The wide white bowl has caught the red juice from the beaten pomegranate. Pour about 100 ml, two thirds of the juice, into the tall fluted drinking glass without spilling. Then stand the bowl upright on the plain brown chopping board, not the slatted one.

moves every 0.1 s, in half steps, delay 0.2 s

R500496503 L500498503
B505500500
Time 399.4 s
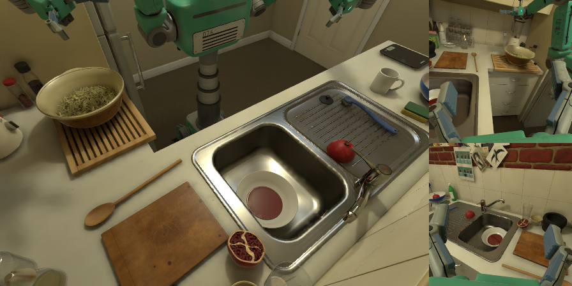C551 R431550381588507454454524415116e443517459 L584566443409507460461461583116e622545548

B518500500
B533500500
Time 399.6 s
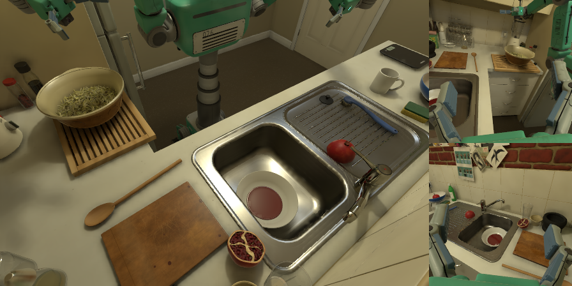C551 R431550381589507454454524415116e443517459 L584566443409507460461461583116e622545547

L508502493 B546500500
B552500500
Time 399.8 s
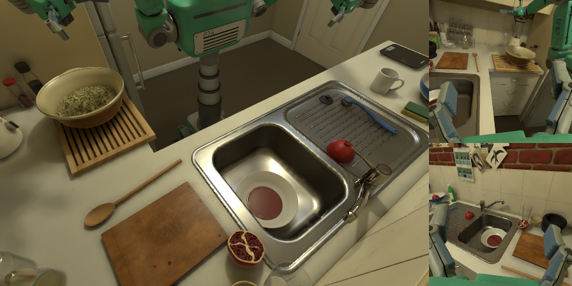C551 R433549378588506454454524415116e444517456 L586565440409507460460461583116e623545545

B551500499
B543500499
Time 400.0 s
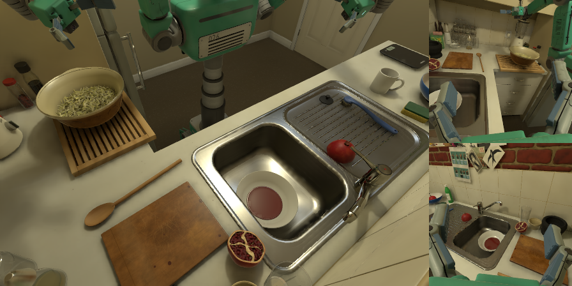C551 R440550368588507454454524415116e450517448 L593566430409507460460461583116e629545537

B529500500
B513500500
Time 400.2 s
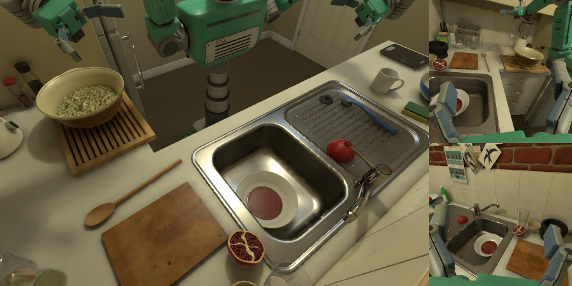C551 R446550358588507454454525415116e456517439 L599566420409507460461460583116e635545528

hold
hold
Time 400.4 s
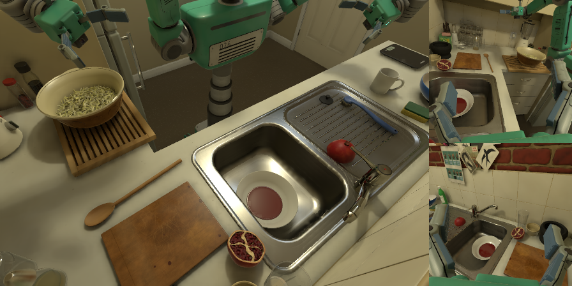C551 R450550354588507454454525415116e460517434 L602566416408507460461460583116e639544522

hold
hold
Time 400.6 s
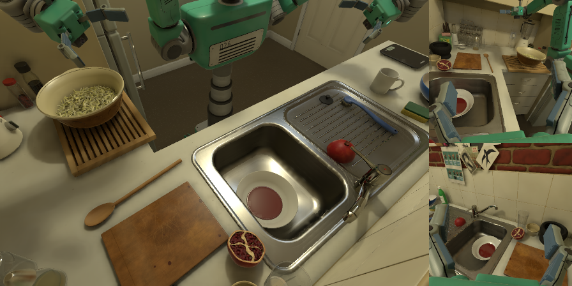C551 R448549355588507454454524415116e460517433 L602566417408507460461461583116e640544522

hold
hold
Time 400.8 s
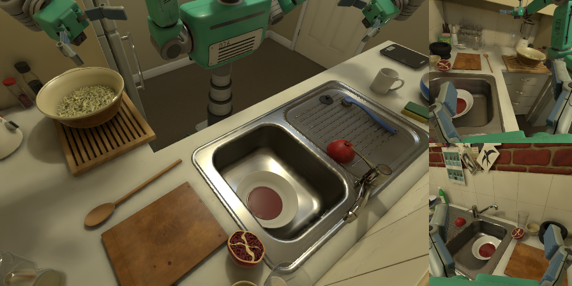C551 R448549355588507454454524415116e460517433 L601565417409507460461461583116e640544522

hold
hold
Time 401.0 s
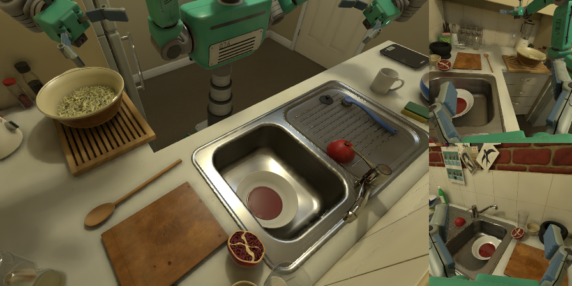C551 R449550355588507454454524415116e460517433 L602566417409507460461461583116e640545522

hold
hold
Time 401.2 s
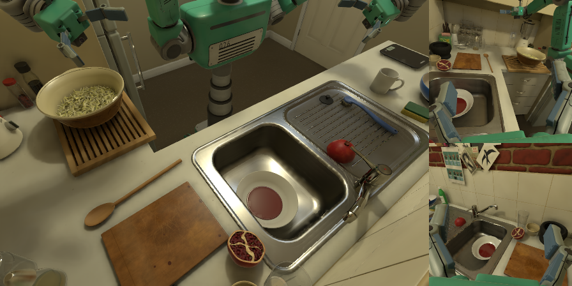C551 R449550355588507454454524415116e460517433 L602566417409507460461461583116e640545522

R503500500
R510512493502500504500e502502494
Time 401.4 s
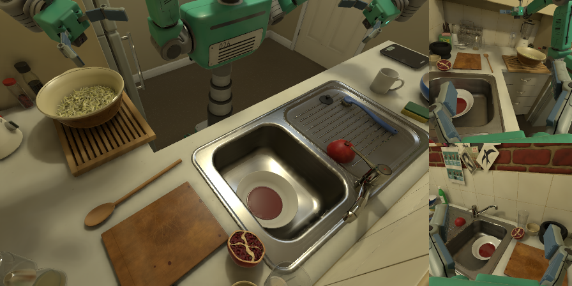C551 R449550355588507454454524415116e460517433 L602566417409507460461461583116e640545522

R521530483505500506500e503504492
R531546473505502509500e504504488
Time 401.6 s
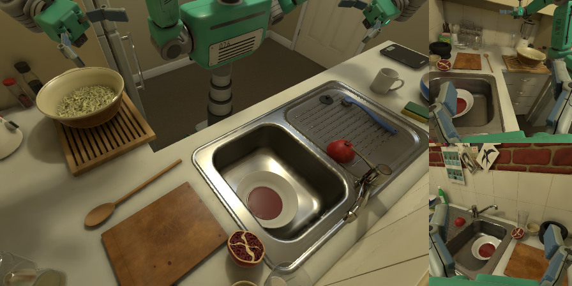C551 R449550354588507454454524415116e460517433 L602566417409507460461461583116e640545522

R544564466507502513500e505506484
R556580463509500517500e506506482
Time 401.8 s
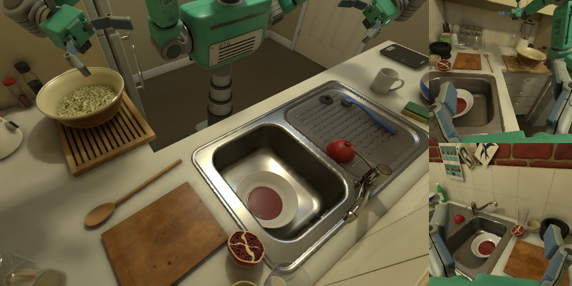C551 R452555352588511454453525415116e460518432 L602566417409507460461461583116e640545522

R568596464510498523500e507508478
R577608468509496527500e510510477
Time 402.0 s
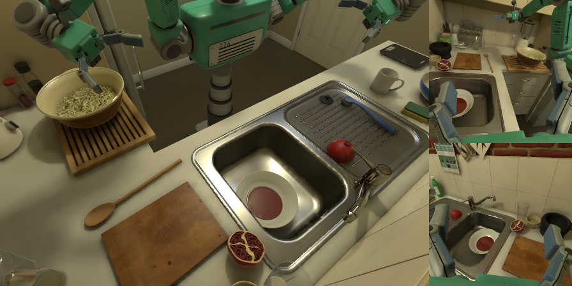C551 R455560348587515454452525416116e461518431 L602566417409507460461461583116e640544521

R585622477508494532500e511512476
R593630488508490536500e511512476
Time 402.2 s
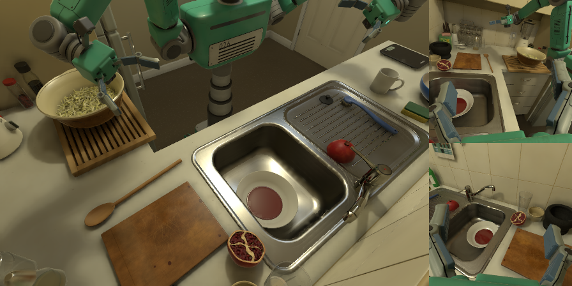C551 R465574343586526456450524417116e461519429 L602566417409507460461461583116e640544521

R599632503504486541500e511512476
R601632520501482544500e514512475
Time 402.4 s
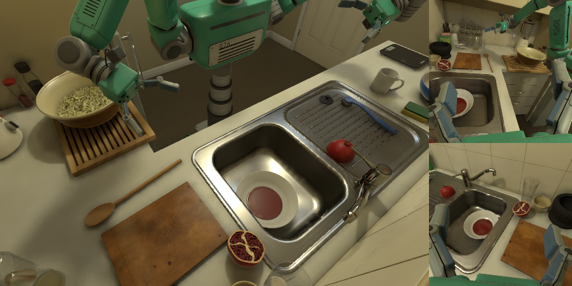C551 R474588340583537460450520416116e462520426 L602566417409507460461461583116e640545522

R600628534497478546500e514512475
R597618544493474545500e512514474
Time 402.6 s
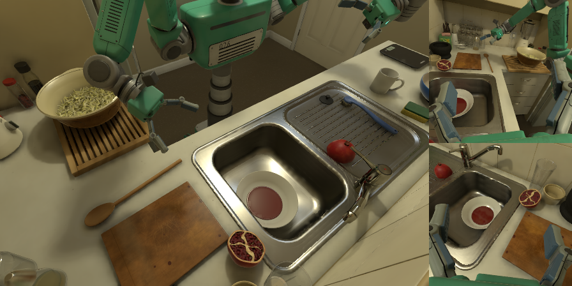C551 R485603341579550465453514413116e463521424 L602566417409507460461461583116e640545522

R593608553490470545500e514514475
R585594560487466543500e514514475
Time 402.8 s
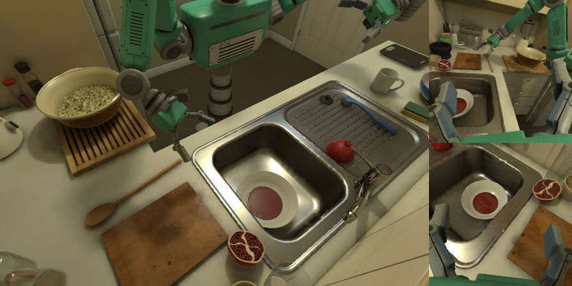C551 R496616344573562471459505409116e464522421 L602566417409507460461461583116e640544522

R576576561482464539500e513514480
R571562562479464534500e512514481
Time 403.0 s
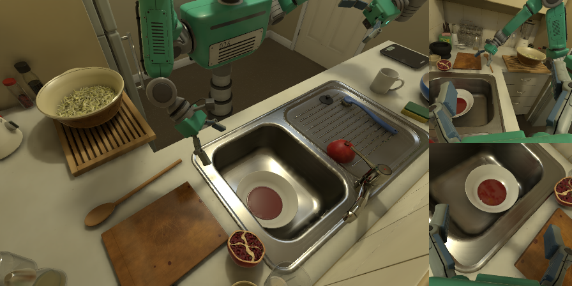C551 R506628350564573476470496405116e465524419 L602566417409507460461461583116e640544522

R566548558478466531500e513514483
R557534554478468526500e512510484
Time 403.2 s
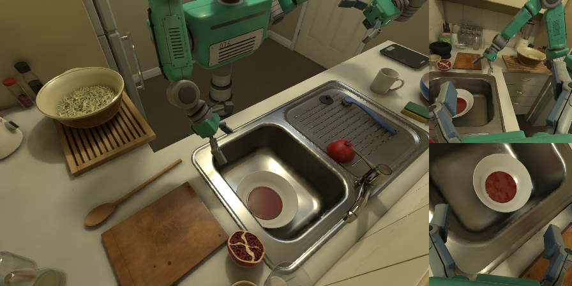C551 R514636356557580479485486402116e465525417 L602566417409507460461461583116e640544522

R549522548479470521500e513510487
R541514542479474517500
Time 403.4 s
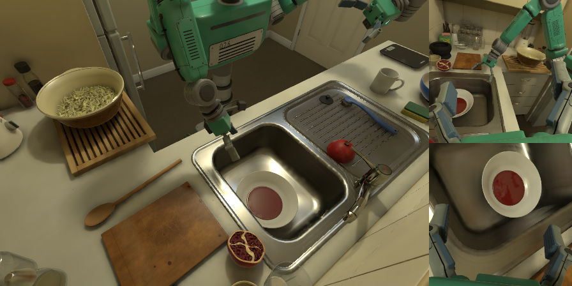C551 R522641362550584479499477403116e466526415 L602566417409507460461461583116e640544522

R534506534482478514500
R526502528484482511500
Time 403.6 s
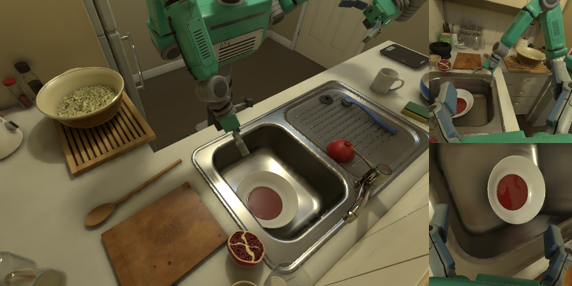C551 R527644367546586478512469406116e466527414 L602566417409507460461461583116e640544522

R520500523487486507500
R510498513492492504500
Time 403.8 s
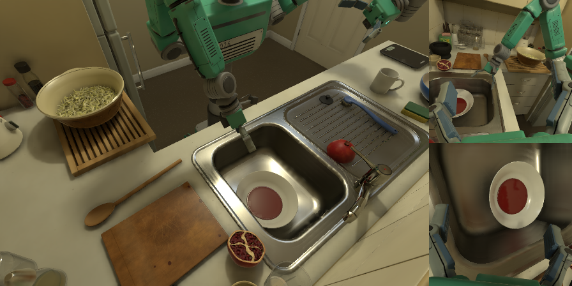C551 R530644370543587475521464409116e467528413 L602566417409507460461461583116e640545522

R504498505
hold
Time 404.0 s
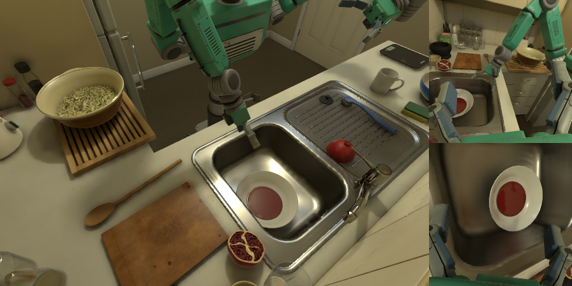C551 R533645372542587473526460412116e467528412 L602566417409507460461461583116e640544522

hold
hold
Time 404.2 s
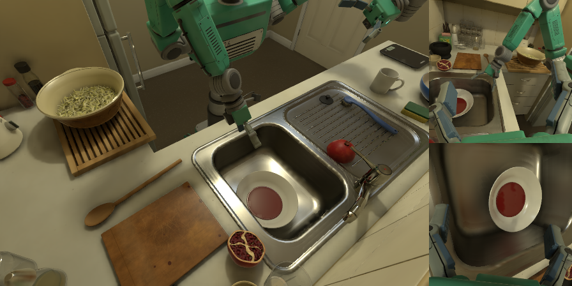C551 R533645372542587473526460412116e467528412 L602566417409507460461461583116e640544522

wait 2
R496496502
R495494504
hold
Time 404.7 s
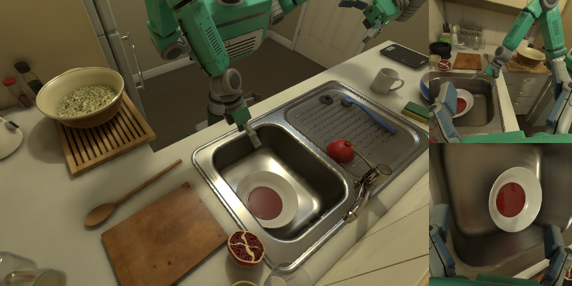C551 R533645372542587473526460412116e467528412 L602566417409507460461461583116e640544522

hold
hold
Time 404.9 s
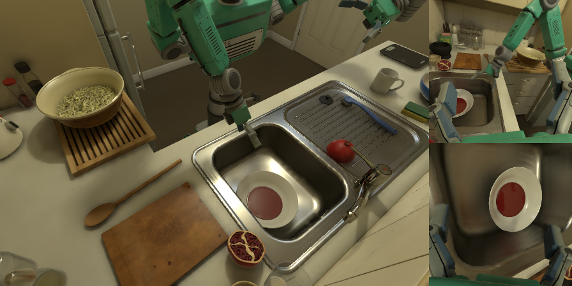C551 R533644373542587473526460412116e467528413 L602566417409507460461461583116e640545522

R499502502500498500460
R497508500500498500460
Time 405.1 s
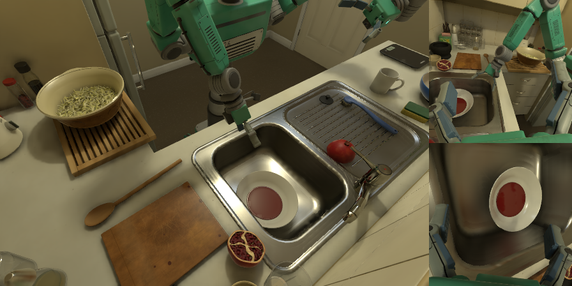C551 R533644373542587473526460412116e467528413 L602566417409507460461461583116e640545522

R497516498500500500460
R497522498
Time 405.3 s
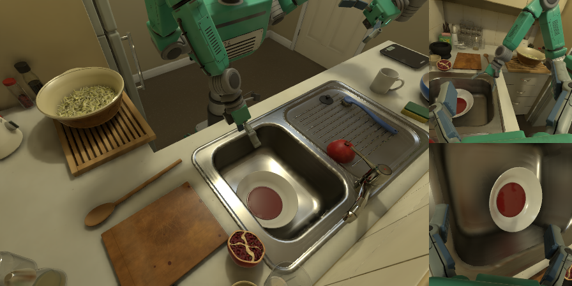C551 R533645373542587474527460412116e467528412 L602566417409507460461461583116e640545522

R498530496
R498538493498500499460
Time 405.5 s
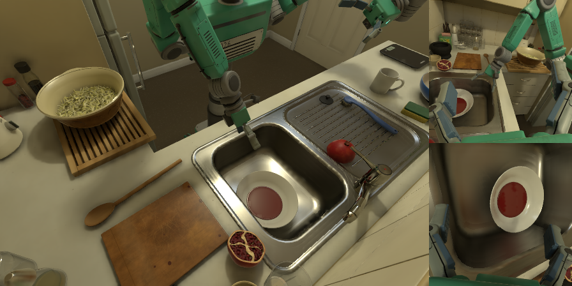C551 R532647372542587474527460412112e465530409 L602566417409507460461461583116e640545522

R500548490498500499466
R503556487
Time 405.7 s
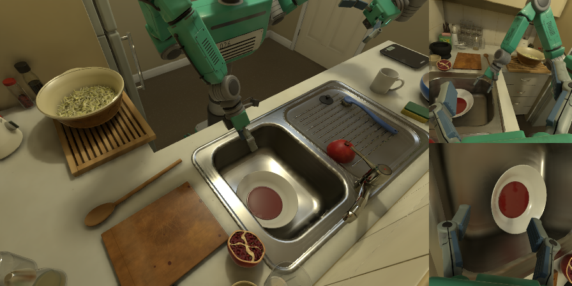C551 R532651372542587474527460412067e462534404 L602566417409507460461461583116e640544522

R508560486498500499500
R513562487
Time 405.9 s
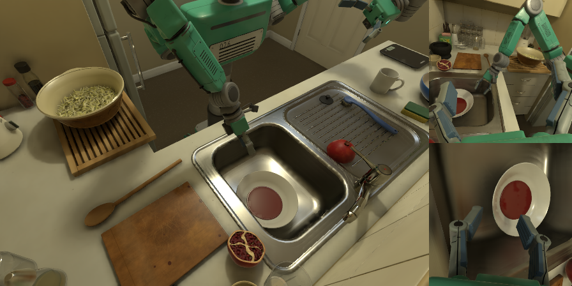C551 R533657370542586473527460413045e459540396 L602566417409507460461461583116e640544522

R517564485
R519564485
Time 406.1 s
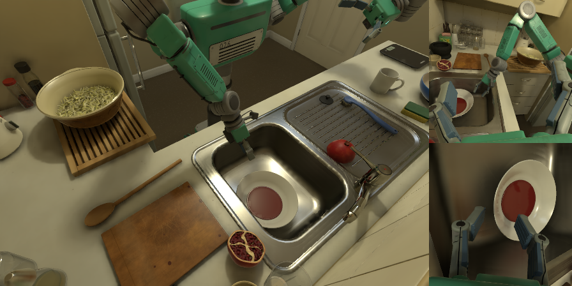C551 R534664368543586473527459413045e458548390 L602566417409507460461461583116e640544522

R522560484
R525558484
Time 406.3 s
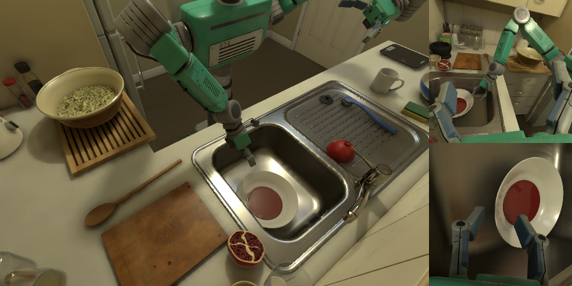C551 R536671367543586473527459413045e459556384 L602566417409507460461461583116e640544522

R527556485
R525552487
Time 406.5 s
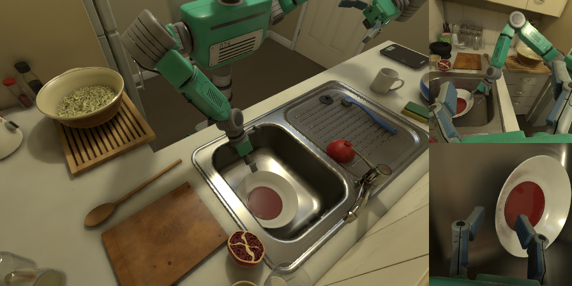C551 R538678364543586473527459413045e462563380 L602566417409507460461461583116e640544522

R521544489
R517532491
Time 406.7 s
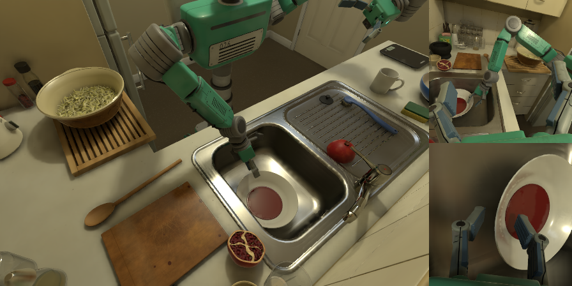C551 R541684363543586473527459413045e465569378 L602566417409507460461461583116e640544522

R510520493
R505510496
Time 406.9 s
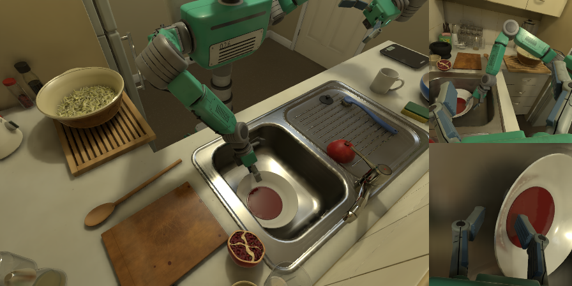C551 R544689361543586473527459413045e468574376 L602566417409507460461461583116e640544522

R503502500
hold
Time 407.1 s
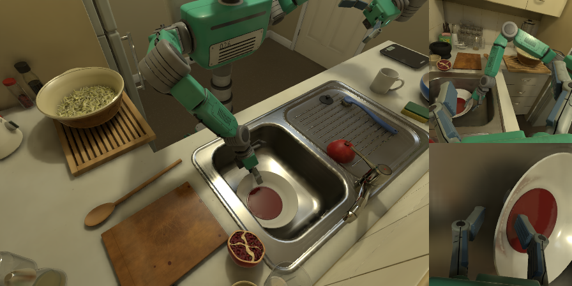C551 R545691360543586473527459413045e470577376 L602566417409507460461461583116e640544522

hold
R499496502498500499460
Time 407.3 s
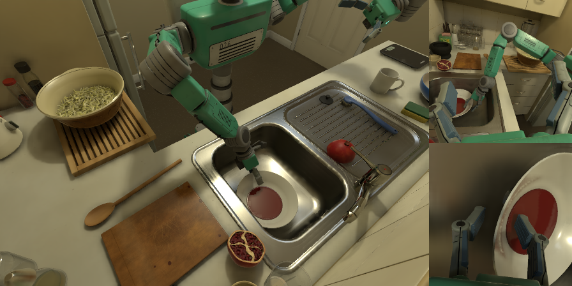C551 R545692360543586473527459413045e470578375 L602566417409507460461461583116e640544522

R499496502498500499460
R498498503500500500460
